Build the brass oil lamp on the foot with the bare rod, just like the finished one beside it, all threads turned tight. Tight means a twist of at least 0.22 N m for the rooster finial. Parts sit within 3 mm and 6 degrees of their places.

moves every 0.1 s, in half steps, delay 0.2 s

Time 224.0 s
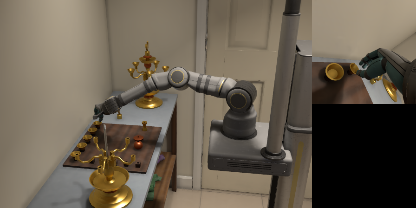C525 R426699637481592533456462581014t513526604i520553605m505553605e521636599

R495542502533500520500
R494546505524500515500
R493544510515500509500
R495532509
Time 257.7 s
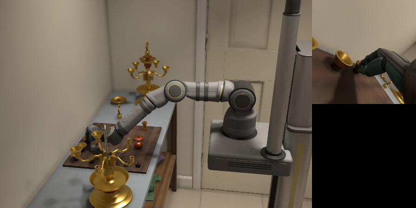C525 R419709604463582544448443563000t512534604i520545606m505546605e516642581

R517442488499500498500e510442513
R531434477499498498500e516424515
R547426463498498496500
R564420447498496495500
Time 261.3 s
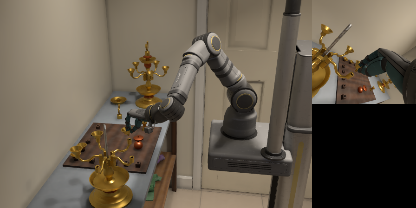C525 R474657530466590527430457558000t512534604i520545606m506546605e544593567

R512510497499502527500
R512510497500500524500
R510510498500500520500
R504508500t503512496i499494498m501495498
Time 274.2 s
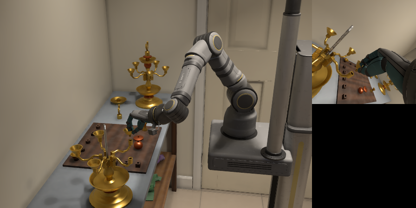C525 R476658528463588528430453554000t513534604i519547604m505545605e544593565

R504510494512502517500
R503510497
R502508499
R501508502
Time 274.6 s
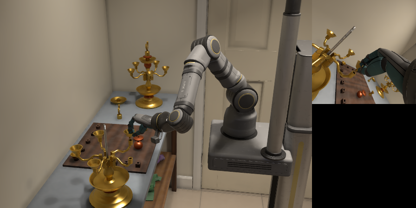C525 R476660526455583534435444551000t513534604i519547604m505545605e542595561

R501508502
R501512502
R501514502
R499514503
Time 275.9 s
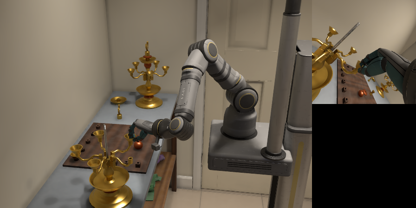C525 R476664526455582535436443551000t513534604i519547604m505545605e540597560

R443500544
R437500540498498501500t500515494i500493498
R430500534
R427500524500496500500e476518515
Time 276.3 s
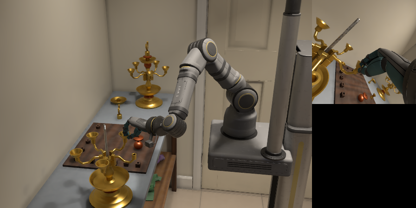C525 R468664532454582534435443550000t513534604i519547605m505545605e539597563

R424498517
R424500506
R425500499
R432498491499498503500
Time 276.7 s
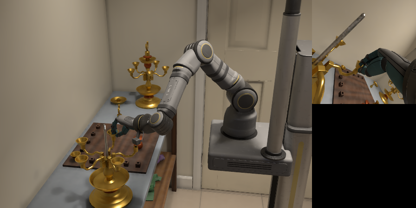C525 R457664535454582534434443549000t512534604i520546605m505545605e535600565

R442498489t501511496i499495498m500494497
R461498491t500504499i499498499m500498499
R478500495500498500500t500499500i500501500m500501500
Rt500499500i500502500
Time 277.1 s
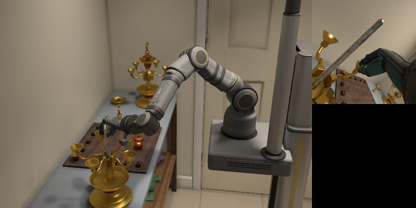C525 R447664533453582533434443549000t512533604i520547605m506546605e531605563

R498500501t500498500i500502500m499502500
Rt500498500i500503500m500502500
Rt500494499i500506500m500506499
Rt500495500
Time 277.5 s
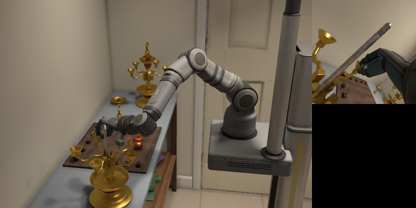C525 R446664533453582533434443549004t512531605i520549605m505548606e531606562

Ri500502500
hold
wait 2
R505480498
R512458492
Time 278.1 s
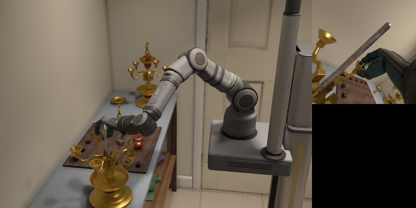C525 R446664533453582533434443549014t512526605i520553605m506553605e531606562

R516432491
R518420496m500499501
R522436525498494496500
R527464560499488492500e550444552
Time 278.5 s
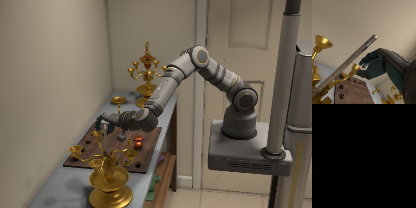C525 R448658532453582533434443549014t512526605i520553605m506553605e533603562

R530508596499482487500
R529542617500476485500
R513572621500470485500
R494588617497462484500
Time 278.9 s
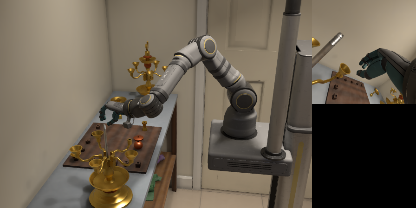C525 R452654543455584529428446543014t512526605i520553605m506552606e542593571

R469598600495456485500
R450600584493452485500
R437600568492450486500
R429600561492450486500
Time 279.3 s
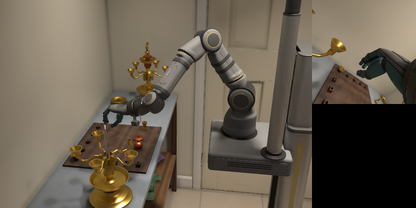C525 R449668559456588518416453527014t512526605i520553605m506552606e545592580

R418598557492456488500
R408592553493466490500
R398574542494492492500
R393552526498518495500
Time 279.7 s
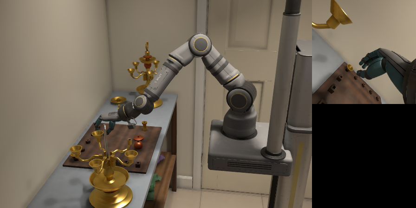C525 R438683567460591504409460507014t512526605i520553605m506552606e536601590

R399544511498536496500
R412546500500540500500
R437554498500532500500
R462556499
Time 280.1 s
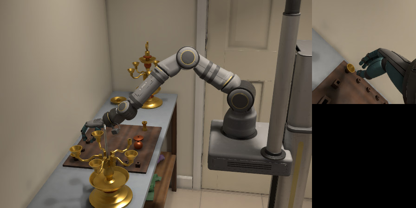C525 R422692571463593507409463519014t512526605i520553605m506552606e525614585

R480540500
hold
hold
R500502500
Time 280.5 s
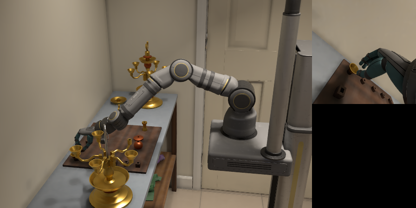C525 R417699571464593510411463526014t512526605i520553605m506552606e521622582

hold
hold
hold
R499510503503502512500
R498520501507502525500
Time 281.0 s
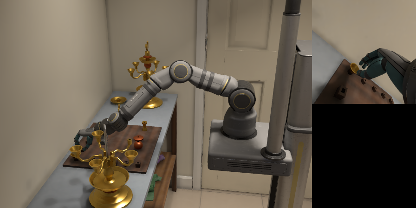C525 R417699571464593510411463526014t512526605i520553605m506552606e521622582

R496534502509500535500
R493542499510498537500
R489546500507498530500
R487544501
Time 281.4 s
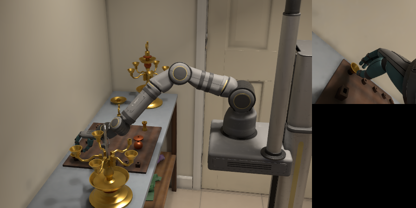C525 R417703571453587514416451525014t512526605i520553605m506552606e519627582

R490530502
R493516503
hold
Rt501503500i500498501m500496500
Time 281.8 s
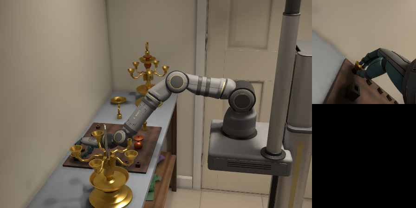C525 R415709571445582516422443523014t512526605i520553605m506552606e517634581

Rt501506500i500496501m500494500
Ri500495500m500494500
Rt500505500i500493500m500494500
Rt500505500i500493500m500494500
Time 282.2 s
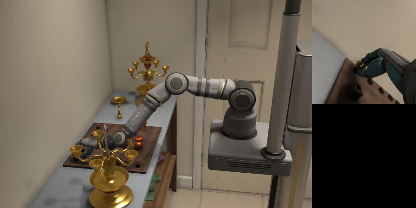C525 R414709571444582516422442523007t513530605i520551606m506548606e517634581

Rt500501500i500496500m500498499
Rt500507497i499497498m499496497
Rt501514494i498495497m499494496
Rt502519492i498495496m499492495
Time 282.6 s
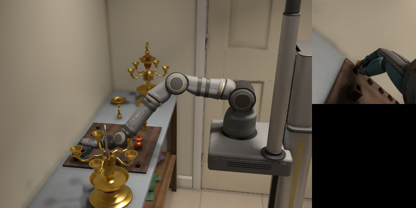C525 R414709571444582516422442523002t513531605i521546607m506545607e517634581

Rt502518493m499492496
Rt502516493i499494496
Rt502515494
hold
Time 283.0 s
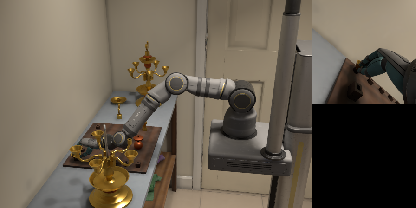C525 R414709571445582516422442523000t513533604i520546605m505545605e517635581

hold
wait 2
R502498499
hold
hold
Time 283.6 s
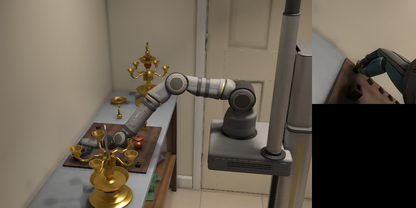C525 R414709571445582516422442523000t513533604i520546605m505545606e517634581

R504482498
R506466499
R511448500500502500500
R517438503
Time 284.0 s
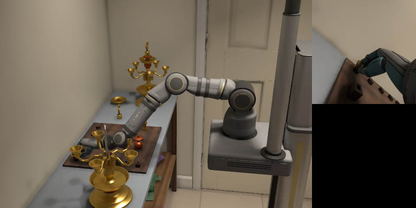C525 R414708571445582516422442523000t513533604i520546605m505545606e517633581

R533428505499504498500
R547420507499506498500
R567406507498508496500
R582398507498512496500
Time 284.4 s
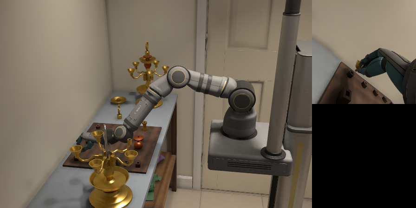C525 R417699571445582516422443525000t513533604i520546605m505545606e520623583

R593394502498514495500
R598394493499516494500
R601400476499516494500
R600406459499518494500
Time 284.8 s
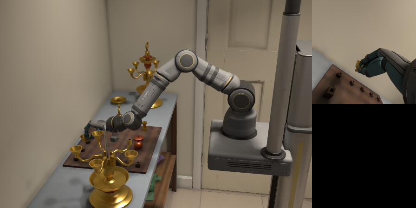C525 R430684572447583518422444530000t513533604i520546605m505545606e530606583

R599418437499520492500
R595428419498522490500
R590440404498524490500
R586448395498524490500
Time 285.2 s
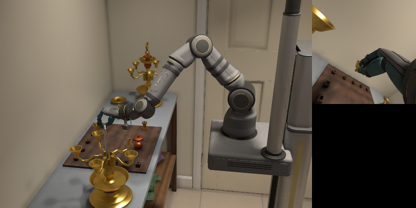C525 R445670565452585522424447537000t513533604i520546605m505545606e542593578

R584454389498524490500t500515494
R583454388498524490500
R585454387496524491500
R585454391494522492500
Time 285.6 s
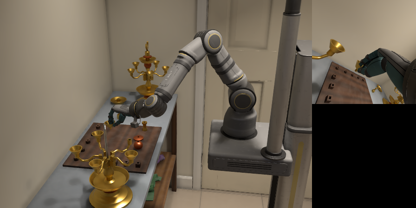C525 R458662550459587527427451547000t513533604i520546605m505545606e547590571

R582462399492518493500
R570474413493514494500
R545496444494510496500
R518518477e480516489
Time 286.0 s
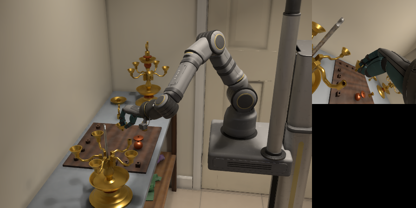C525 R471655533466590528431455557000t513533604i520546605m505545606e547590565

R501522497
R495516504
hold
hold
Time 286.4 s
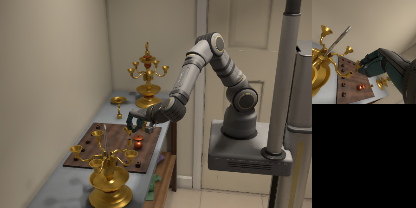C525 R475657528468590528432457560000t513533604i520546605m505545606e545592563

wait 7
R497500503
hold
hold
Rt501514494m499491494
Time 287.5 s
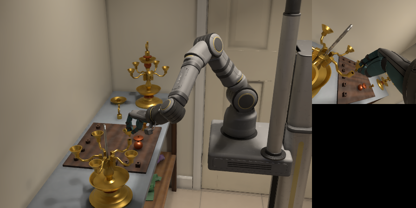C525 R475657528468590528432457560000t513533604i520546605m505545606e545593563

hold
hold
hold
R501498502501500502500
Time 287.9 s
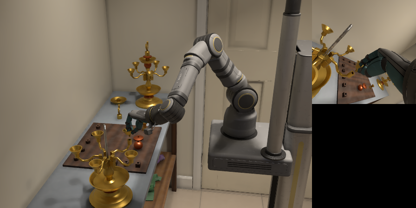C525 R475657528468590528432457560000t512533604i520546605m504545605e545593563

R503502501504500509500
R505508498507500516500
R506512495511500524500
R508514494512502525500
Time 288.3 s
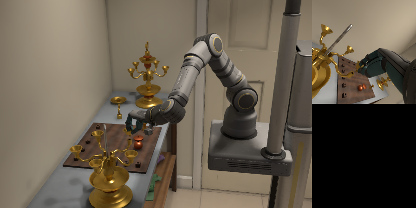C525 R475658528466590529433455559000t512533604i520546605m504544605e545593563

R505512496509500520500
R504510498
R501506502
R501506502
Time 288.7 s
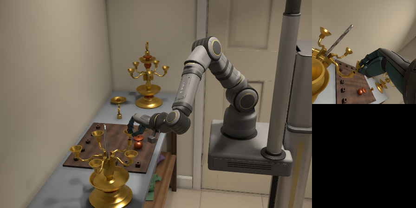C525 R475660527455583534440444557000t512533604i520546605m504544605e543595559

R499508503
R501510502
R499512503
R501512502i498492497m501492496
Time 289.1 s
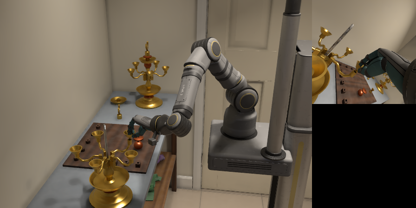C525 R476661527454582534440443556000t512533604i520546605m504544605e542595559

R499514503
R501514502
hold
hold
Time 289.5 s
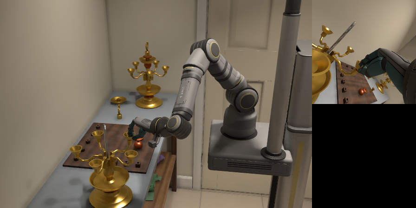C525 R476663527454582534440443556000t512533604i520545605m506545605e541596559

hold
hold
R486500513500502500500
R474498525500504500500
R462498533500506500500
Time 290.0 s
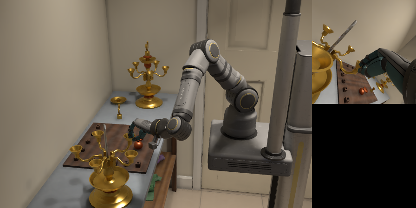C525 R476664527454582534440443556000t512533604i520545605m506545605e541597558

R461500531500506500500t501511496i499495498m499494497
R472500521t500504499i500498499m500498499
Rt500499500i500501500m500501500
Rt500499500i500501500m500501500
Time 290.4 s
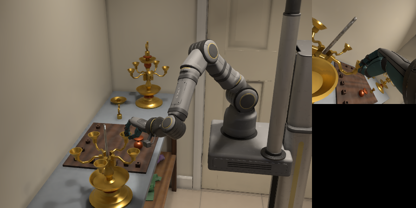C525 R471664531456582535441443558000t512533604i520545605m506545605e540598560

Rt500498500i500502500m500502500
Rt500498500i500502500m500502500
Rt500495500i500506500m500506500
Rt500495500m499505500
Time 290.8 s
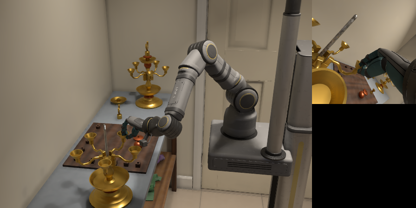C525 R469664532456582536442443558004t512530604i520547605m507547605e539598560

R499498503m499504500
Rt500499500
hold
hold
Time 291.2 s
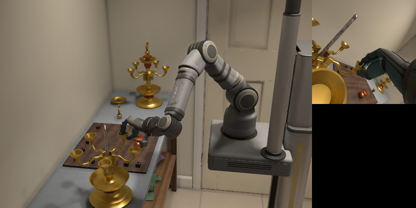C525 R469664532456582536442443558014t512526604i520552605m506552605e539598560

R505480498
R512460492
R516434491
R518422496499502498500t500497500i500503500m500503500
R515438524497512497500t500491500i500509500m500509500
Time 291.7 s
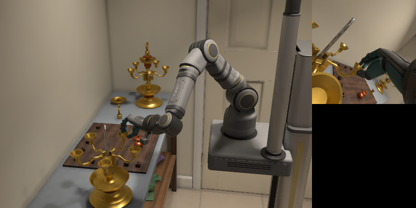C525 R471659531456582536442443558014t512526604i520553605m506553605e542596560

R513468558494522492500t500489500i500511500m500511500
R511512592491532489500e508488532
R510544614487540486500e497496537
R510564627484544485500e490500540
